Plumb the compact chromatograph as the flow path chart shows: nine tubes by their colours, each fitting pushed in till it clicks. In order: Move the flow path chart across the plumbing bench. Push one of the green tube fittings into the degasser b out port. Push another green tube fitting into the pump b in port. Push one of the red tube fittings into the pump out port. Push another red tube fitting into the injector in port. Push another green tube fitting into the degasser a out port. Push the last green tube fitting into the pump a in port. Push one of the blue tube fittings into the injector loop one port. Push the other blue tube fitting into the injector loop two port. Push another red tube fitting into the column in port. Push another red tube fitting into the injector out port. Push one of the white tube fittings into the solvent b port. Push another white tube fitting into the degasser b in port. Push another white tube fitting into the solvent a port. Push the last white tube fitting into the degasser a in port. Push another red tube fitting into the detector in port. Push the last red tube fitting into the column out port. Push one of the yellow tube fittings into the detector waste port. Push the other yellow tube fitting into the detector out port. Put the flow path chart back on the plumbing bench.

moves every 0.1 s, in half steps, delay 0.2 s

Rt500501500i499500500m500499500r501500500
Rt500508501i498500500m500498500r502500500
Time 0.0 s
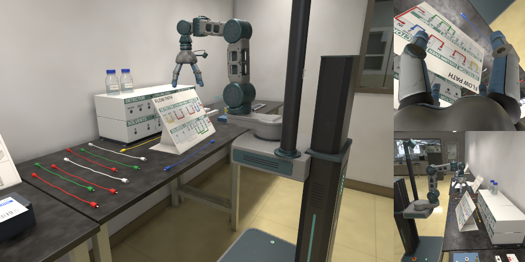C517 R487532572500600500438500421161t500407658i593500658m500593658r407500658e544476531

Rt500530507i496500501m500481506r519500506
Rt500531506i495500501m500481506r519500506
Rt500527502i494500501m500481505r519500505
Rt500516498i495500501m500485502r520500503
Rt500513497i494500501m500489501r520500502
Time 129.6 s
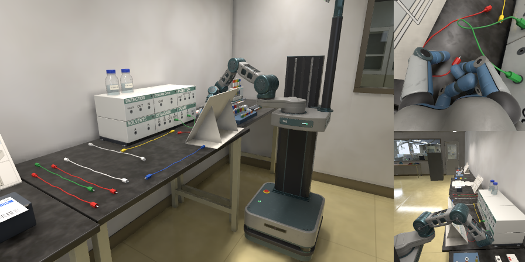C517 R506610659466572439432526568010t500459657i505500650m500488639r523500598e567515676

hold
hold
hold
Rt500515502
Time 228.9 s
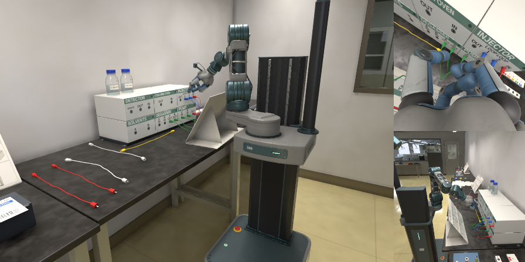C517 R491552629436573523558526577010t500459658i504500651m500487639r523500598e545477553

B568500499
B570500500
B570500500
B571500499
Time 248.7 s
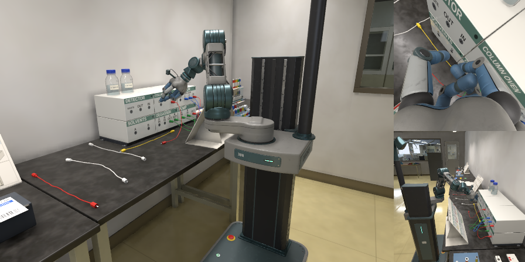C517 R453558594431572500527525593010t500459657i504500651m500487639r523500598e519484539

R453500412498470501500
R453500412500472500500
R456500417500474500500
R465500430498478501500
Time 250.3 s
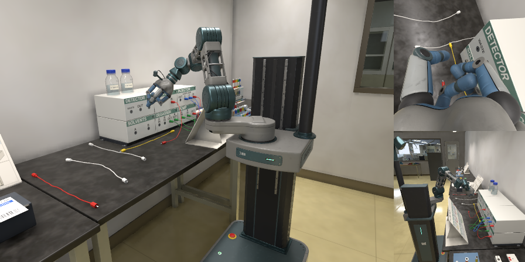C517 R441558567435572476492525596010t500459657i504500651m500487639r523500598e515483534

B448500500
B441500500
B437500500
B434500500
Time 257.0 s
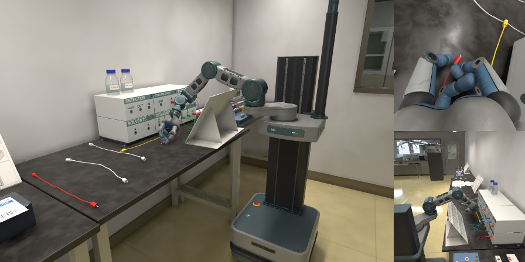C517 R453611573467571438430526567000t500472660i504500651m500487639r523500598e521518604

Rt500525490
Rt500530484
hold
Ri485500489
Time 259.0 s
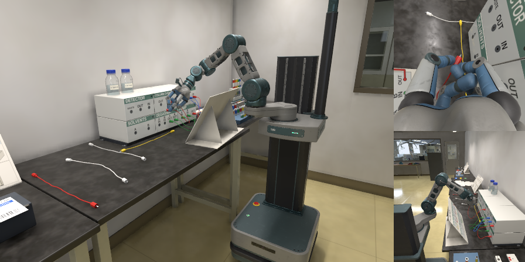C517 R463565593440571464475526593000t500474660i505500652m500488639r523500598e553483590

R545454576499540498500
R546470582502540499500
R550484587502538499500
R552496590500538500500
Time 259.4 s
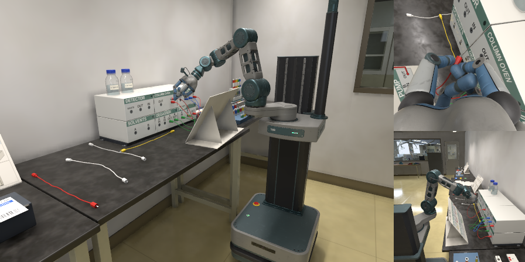C517 R472555609432571482503526596000t500474660i505500652m500488639r523500598e564478583

R551502593499538498500
R548510592501538497500
R544516592502540499500
R535528588500538500500
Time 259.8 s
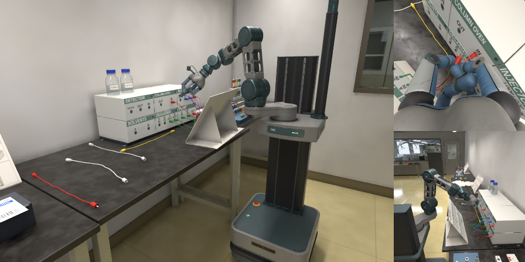C517 R482555629430571501529526592000t500474660i505500652m500488639r523500598e569477582

R521538584500536500500
R504544568502528499500
R488542545502518499500
R484532525502508499500
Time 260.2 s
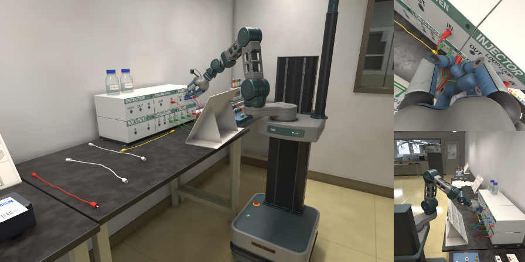C517 R487563647433571519551527582000t500474660i505500652m500488639r523500598e567478588

R489516510
hold
hold
hold
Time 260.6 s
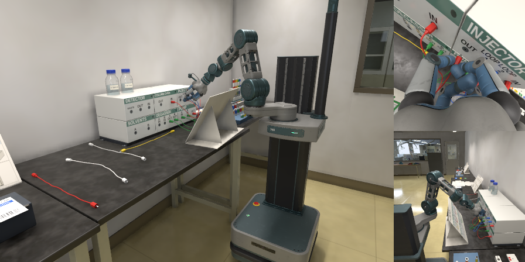C517 R485567650434572521554526580000t500474660i505500652m500488639r523500598e564479591

hold
hold
R492500502499506498500
R486500507498510496500
R483500507499510498500
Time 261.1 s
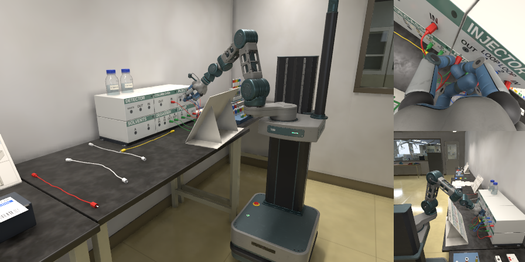C517 R485567650434572522554526580000t500474660i505500652m500488639r523500598e564480591

R486500507499506498500
R490500507
R490500507500502500500
R492498506
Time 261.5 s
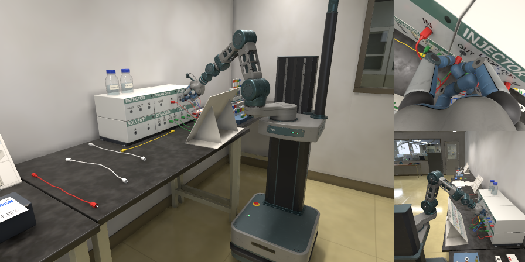C517 R481567652436573525559526576000t500474660i505500652m500488639r523500598e562480591

R492498506
hold
hold
R496498505
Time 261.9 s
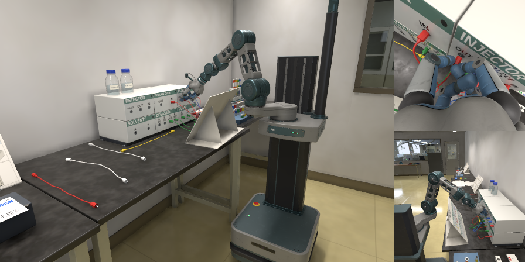C517 R480567653437573525560526576000t500474660i504500651m500488639r523500598e561481592

hold
hold
hold
hold
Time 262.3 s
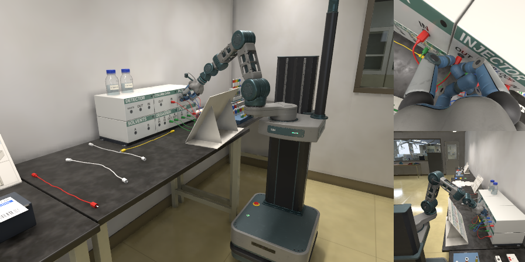C517 R480567653437573525560526576000t500474660i504500651m500488639r523500598e561481592

R492498506
R491498509
R489498510
R488496511
R489496513
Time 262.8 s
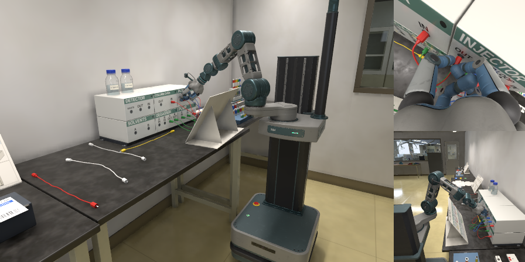C517 R480567653437573525559526576000t500474659i504500651m500487639r523500598e561481593

R489498513
R489498513
hold
R493498508
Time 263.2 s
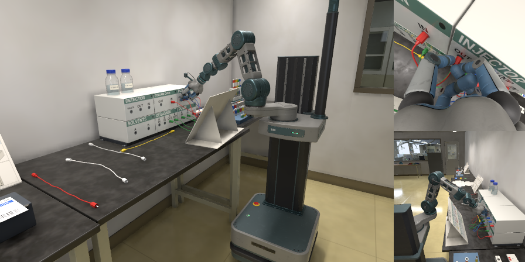C517 R479567653437573524559526576000t500474659i504500651m500487638r523500598e560481593

hold
hold
R499498503
R503500496500500500500
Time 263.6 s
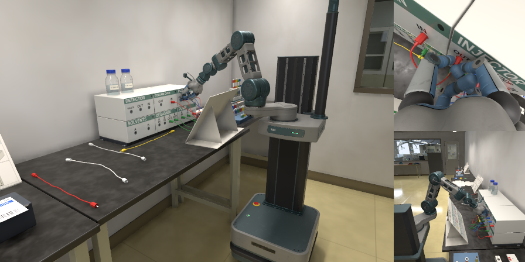C517 R479567654437573524559526576000t500474659i504500651m500487638r523500598e560481593

R503500496
hold
hold
Rt500486498
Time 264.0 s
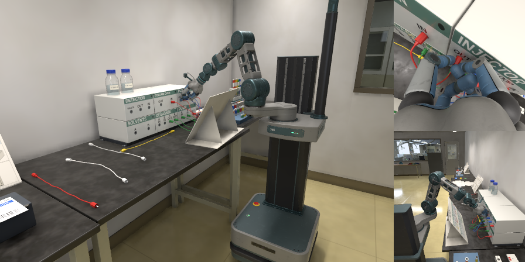C517 R479567654437573525559526576000t500474659i505500652m500487639r523500598e560481593

Rt500490496
Rt500490496
Rt500485498
Rt500491501
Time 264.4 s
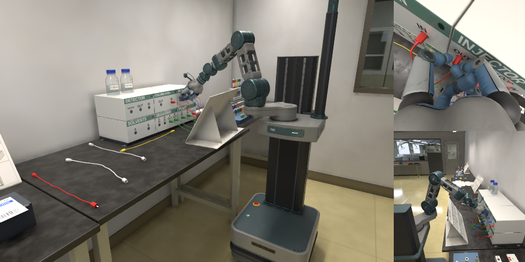C517 R479567653437573524559526576004t500465656i504500651m500487638r523500598e561481593

Rt500497502
hold
Rt500503501
hold
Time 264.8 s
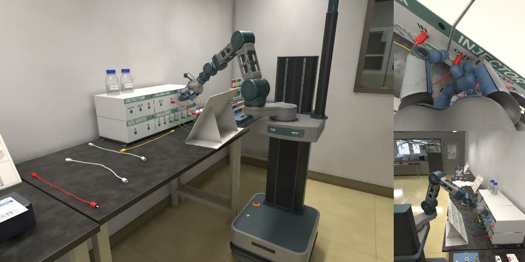C517 R479567653437573524559526576012t500457657i504500651m500487638r523500598e561481593

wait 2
R510488493
R520474487500502500500
R537464480500506500500
R550462478501510502500
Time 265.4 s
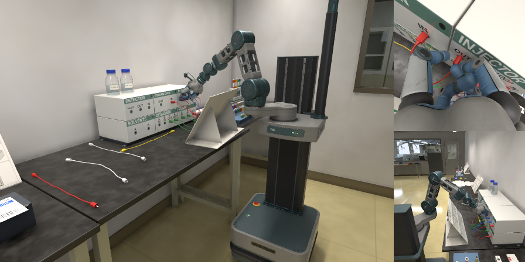C517 R480565652437573524559526576010t500459657i504500651m500487638r523500598e563480590

R560472477501514502500
R567484476503516501500
R557494479502516499500
R542498485500512500500
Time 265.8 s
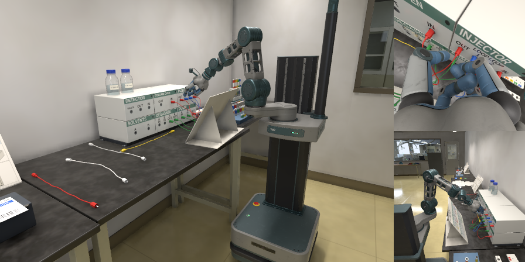C517 R491559648438572530565526571010t500459657i504500651m500487638r523500598e571476578

R523500492500508500500
hold
hold
hold
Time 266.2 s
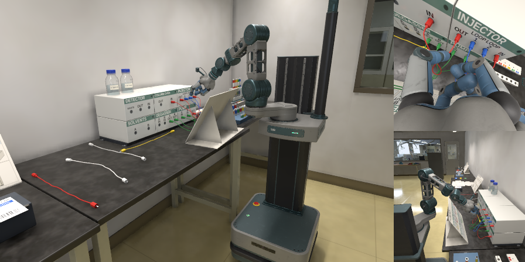C517 R499558646440572535570526566010t500459657i504500651m500487638r523500598e574476572

B501500500
B506500500
B514500500
B522500500
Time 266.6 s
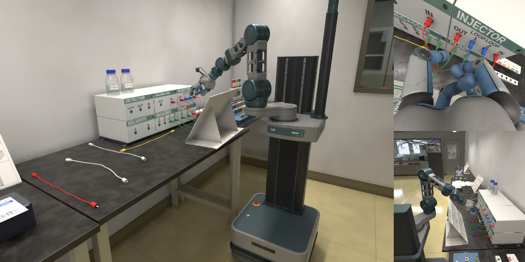C517 R499558645440572535570526566010t500459657i504500651m500487638r523500598e573476571

B529500500
B535500500
B541500501
B547500501
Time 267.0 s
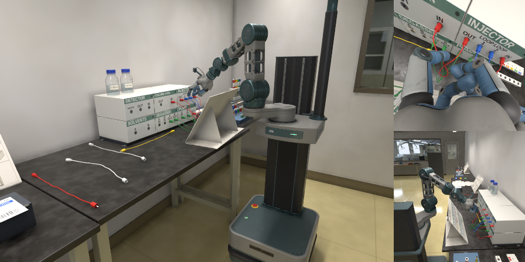C517 R493558637440572535570526566010t500459657i504500651m500487638r523500598e566476561

B553500501
B557500500
B561500500
B565500500
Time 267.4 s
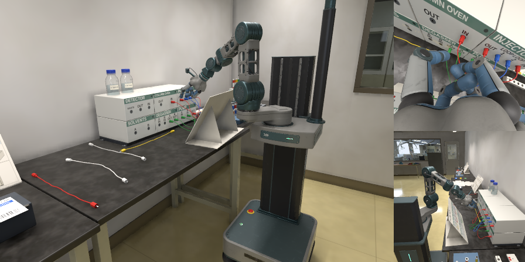C517 R481558618440572535570526566010t500459657i504500651m500487638r523500598e554476542

R499500498 B568500501
B570500501
B571500501
B571500500
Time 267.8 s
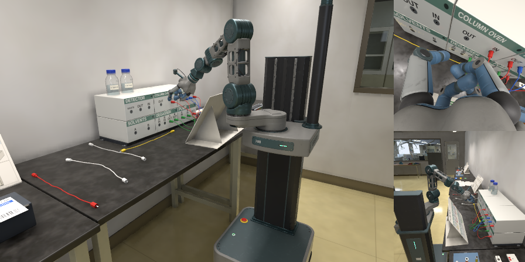C517 R465558594440572535570526567010t500459657i504500651m500487638r523500598e537476517

B570500500
B569500500
B568500501
B566500501
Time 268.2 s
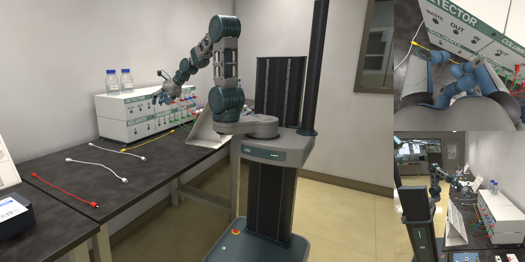C517 R447558568440572535570526567010t500459657i504500651m500487638r523500598e520476491

B562500501
B557500500
B553500500
B548500500
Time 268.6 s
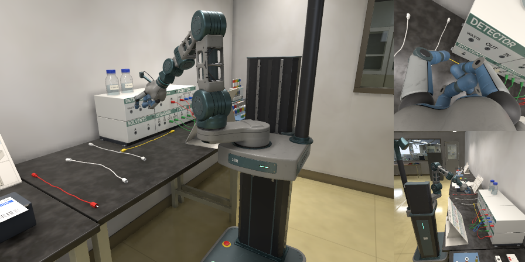C517 R433558546440572535570526567010t500459657i504500651m500487638r523500598e509476473

B542500501
B535500500
B529500500
B522500500
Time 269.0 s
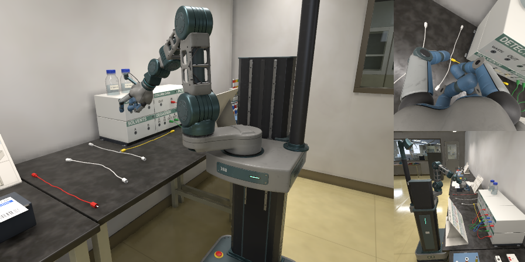C517 R421558527440572535570526567010t500459657i504500651m500487638r523500598e495476452

B515500500
B507500500
hold
hold
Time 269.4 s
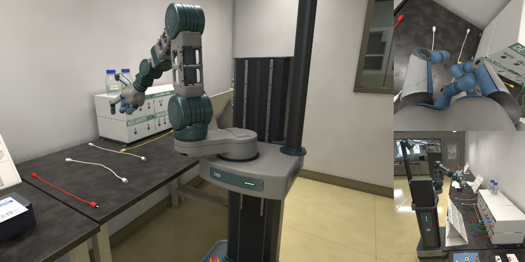C517 R416558519440572535570526567010t500459657i504500651m500487638r523500598e491476446

R483500515
R463500533
R443502555
R428500565
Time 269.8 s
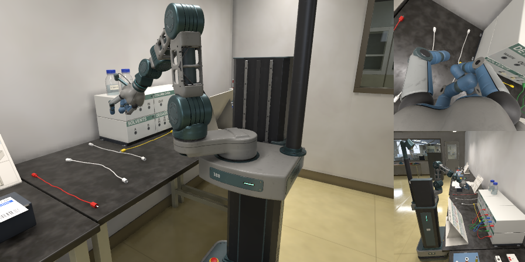C517 R414558521440572535570526567010t500459657i504500651m500487638r523500598e489476450

R417500570
R414500574501502502500
R416508573
R418516572
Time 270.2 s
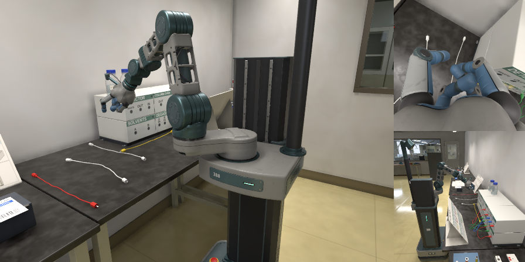C517 R398558535440572535570526567010t500459657i504500651m500487638r523500598e478480466

R420534568
R426552565
R436572555
R445584546
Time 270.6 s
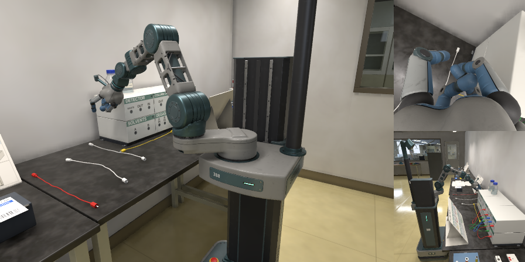C517 R381564550441573535570526566010t500459657i504500651m500487638r523500598e465490482

R453592540
R459596535501502502500
R465598532
R467592528
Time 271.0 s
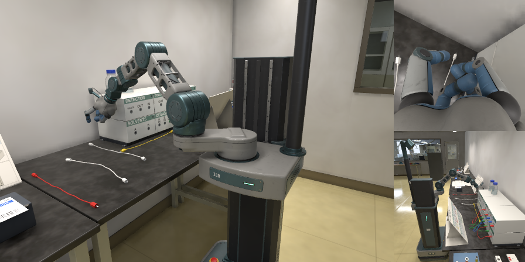C517 R369581559441572535571526566010t500459657i504500651m500487638r523500598e454504494

R477578521
R488560511
R497532504
R500512500
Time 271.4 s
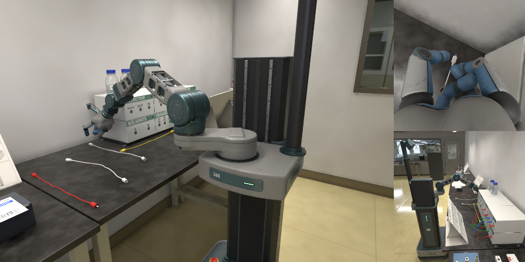C517 R363599564441572535571526565010t500459657i504500651m500487638r523500598e448517500

hold
hold
R500498500
hold
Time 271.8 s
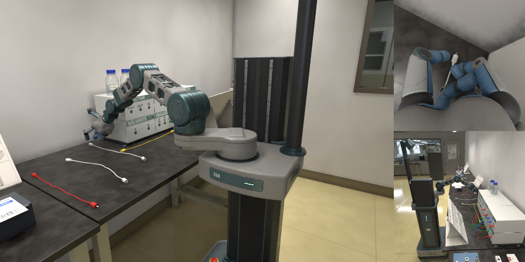C517 R363602565440572536571526566010t500459657i504500651m500487638r523500598e448518501

hold
R499498498
hold
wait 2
R495518507
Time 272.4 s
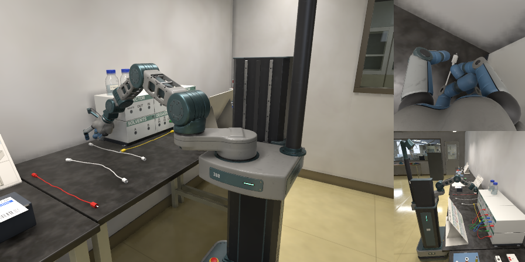C517 R363602564440572536571526566010t500459657i504500651m500487638r523500598e448517500

R489536513502498499500
R491540514
R496532509
R497524504
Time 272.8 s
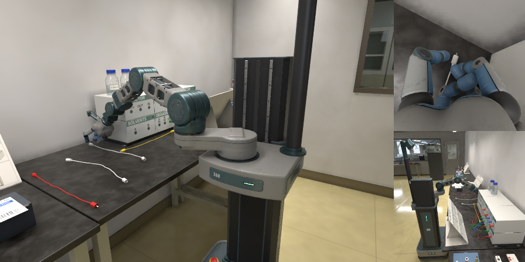C517 R361608566441572536571525566010t500459657i504500651m500487638r523500598e446523503

R498522501
R500514500
hold
hold
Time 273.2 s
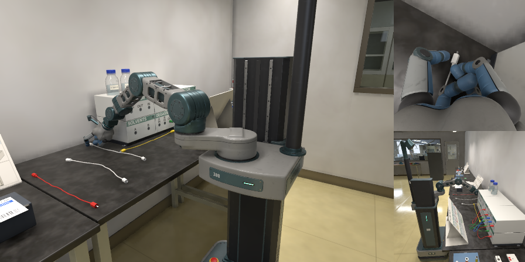C517 R361612567440572536570525566010t500459657i504500651m500487638r523500598e446526504

hold
Rt500514501
hold
Rt500516500
Rt500517498
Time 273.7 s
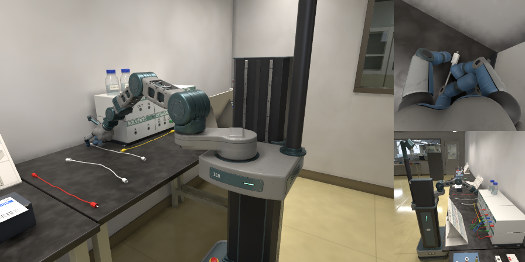C517 R361612567440572536570526566000t500468659i504500651m500487638r523500598e446526504

Rt500518497
Rt500520495
Rt500524491
Rt500529486
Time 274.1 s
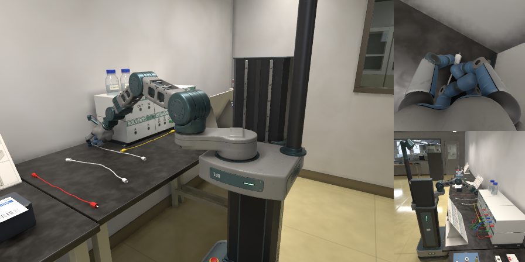C517 R361611566439571535570526567000t500473661i504500651m500487638r523500598e446526504

Rt500529484
hold
Rt500530484
hold
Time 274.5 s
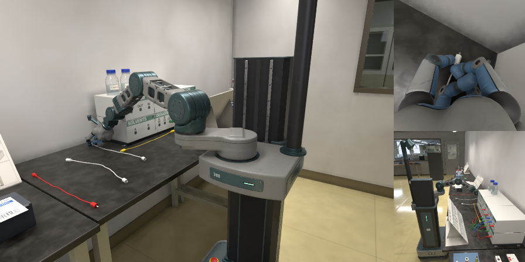C517 R360611566439571535570526567000t500474660i504500651m500487638r523500598e446526504

hold
R504480498502500499500
R504452495
R509420482500498500500
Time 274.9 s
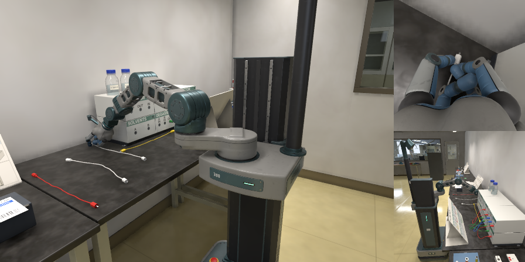C517 R361610566440571536570526566000t500474660i504500651m500487638r523500598e446525504

R521410471500498500500
R529404460500496500500
R535402455
R539402453499498498500
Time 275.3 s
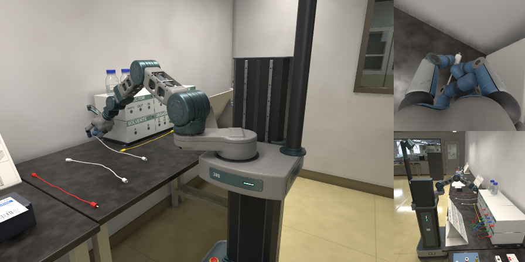C517 R365592561439571535569526568000t500474660i504500651m500487638r523500598e451510497

R538402451499498498500
R535402450499496498500
R537404449
R536406448499496498500
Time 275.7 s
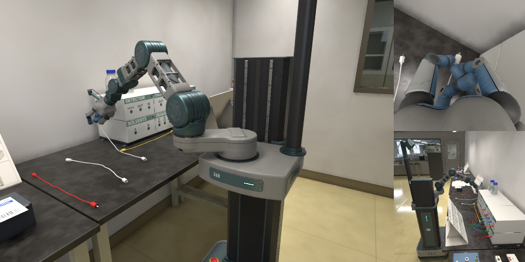C517 R373572551438571534567526569000t500474660i504500651m500487638r523500598e460494485

R534406444
R532408440499494498500
R529410435499494498500
R525414431499492498500
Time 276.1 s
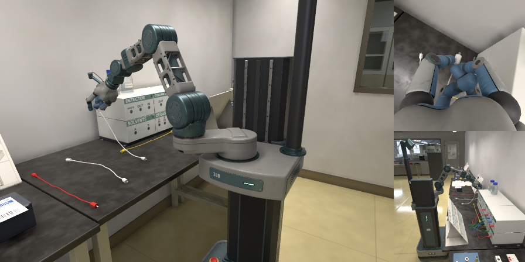C517 R380553540437571532565526571000t500474660i504500651m500487638r523500598e471484472

R521418424497490499500
R519424420497490499500
R518428418499490498500
R521430419499488498500
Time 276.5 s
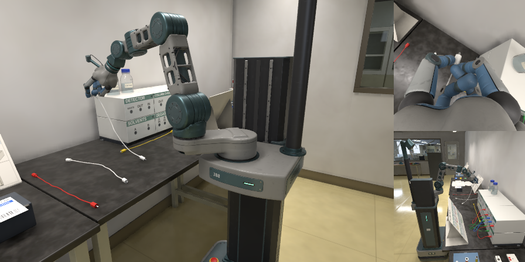C517 R386536524436571528561526575000t500474660i504500651m500487638r523500598e480478459

R530434432499486498500
R547460491500490500500
R561492552500494500500
R564514589
